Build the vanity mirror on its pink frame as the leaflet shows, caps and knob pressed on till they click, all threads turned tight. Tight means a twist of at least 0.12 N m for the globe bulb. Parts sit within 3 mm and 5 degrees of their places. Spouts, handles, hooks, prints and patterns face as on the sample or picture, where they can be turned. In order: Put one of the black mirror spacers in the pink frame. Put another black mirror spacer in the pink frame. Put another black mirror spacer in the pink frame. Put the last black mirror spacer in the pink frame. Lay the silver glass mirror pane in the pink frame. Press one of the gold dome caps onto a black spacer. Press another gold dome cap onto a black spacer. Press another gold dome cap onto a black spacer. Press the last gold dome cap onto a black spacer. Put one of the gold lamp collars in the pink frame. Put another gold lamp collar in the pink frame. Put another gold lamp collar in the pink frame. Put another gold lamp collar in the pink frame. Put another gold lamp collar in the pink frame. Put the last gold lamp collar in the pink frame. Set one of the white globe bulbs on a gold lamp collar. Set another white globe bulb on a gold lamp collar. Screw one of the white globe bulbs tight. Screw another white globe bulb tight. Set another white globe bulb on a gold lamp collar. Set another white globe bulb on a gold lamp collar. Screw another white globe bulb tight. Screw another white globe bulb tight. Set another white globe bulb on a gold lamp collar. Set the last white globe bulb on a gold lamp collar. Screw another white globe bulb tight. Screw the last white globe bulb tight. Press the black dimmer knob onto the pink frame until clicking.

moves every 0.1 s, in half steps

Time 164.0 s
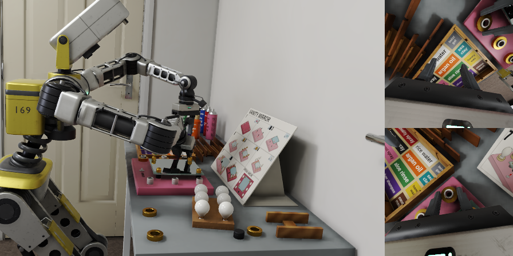C511 R499600607522573565595500468038e481557499 L496582638500600500423500436058e432513668

hold
R500502500500500500510
hold
hold
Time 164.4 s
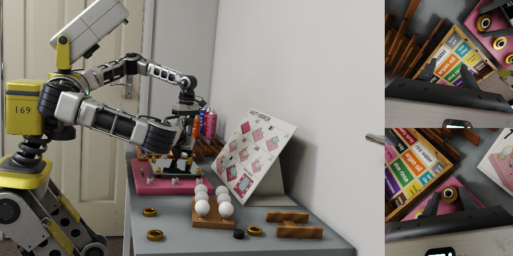C511 R499600607522573565595500468048e481557499 L496582638500600500423500436058e432513668

hold
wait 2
R500478500500500500510
R500454500
R500428497498500501500
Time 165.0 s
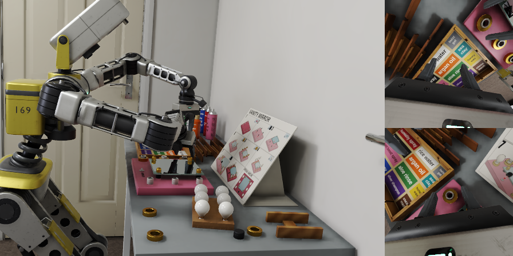C511 R500595607522573565595500468058e481554499 L496582638500600500423500436058e432513668

R498414491494500502500
R494410474494500502500
R491422451494500502500
R488452425494500502500e494466438
